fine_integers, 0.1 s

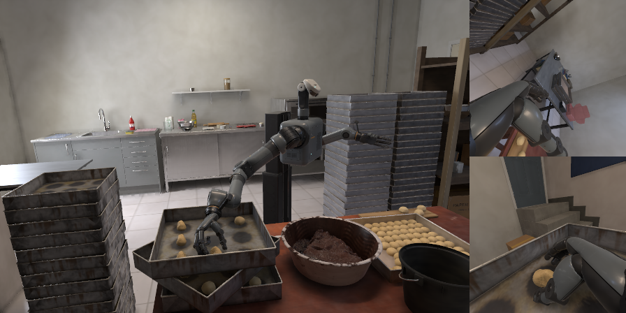R 72 -892 172, 64 -29 -71, -33 -94 9, 63, tips 16 7 124, 27 87 125, 6 87 125, -13 40 67. L 435 352 386, 87 -50 2, -47 -80 37, 96, tips 17 13 122, 29 -106 123, 6 -107 125, -18 -107 121. Base. Camera 658 -1586 722, -56 80 -23, 83 56 -4
7207,-89179,17162,26977,-4022,10831,6318,1648,703,12407,2719,8670,12495,560,8672,12500,-1309,4011,6672,43522,35225,38606,18446,-1375,16991,9600,1684,1268,12194,2906,-10595,12350,560,-10687,12460,-1799,-10704,12098,0,0,0

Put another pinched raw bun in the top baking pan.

7804,-88622,19613,26971,-3932,10813,6730,1651,505,12395,2761,8918,12461,560,8890,12465,-1320,3993,6610,43530,35241,38596,18447,-1374,16989,9600,1683,1266,12195,2905,-10594,12350,560,-10685,12460,-1800,-10705,12098,10,-4,-1
